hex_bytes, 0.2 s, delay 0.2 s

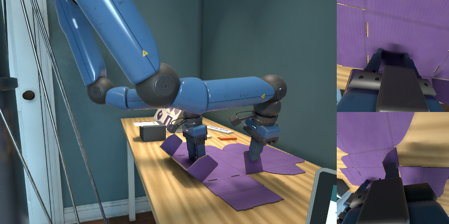R 268 248 681, -3 95 30, 33 30 -90, 0. L 102 293 787, 13 99 5, 35 0 -94, 59. Base. Camera 309, 0 16 99, 100 0 0

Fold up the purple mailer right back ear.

7F279E8EC6DF7FF7E9FE08008008008008008005BD800800800
